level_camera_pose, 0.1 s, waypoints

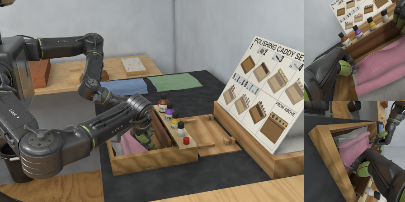R -27 554 911, 48 87 12, -54 19 82, 0, tips 10 41 124, 20 46 124, 6 45 63, -10 43 56, -22 42 51. L -93 552 1109, 33 94 -6, -92 31 -23, 0, tips 15 -37 126, 16 -52 126, 6 -45 63, -10 -43 56, -22 -42 51. Base. Camera 591, -2 39 92, 100 5 0
R493638478548587512446519582000t500500500i500500500m500500500r500500500l500500500 L477638527533594494408531477000t500500500i500500500m500500500r500500500l500500500 B500500500

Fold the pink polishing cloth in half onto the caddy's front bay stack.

R493638478548587512446518582001t506510497i499492496m500500501r500500501l501499501 L477638527532595494407530477000t501486495i502511496m500501501l501501501 B500501500
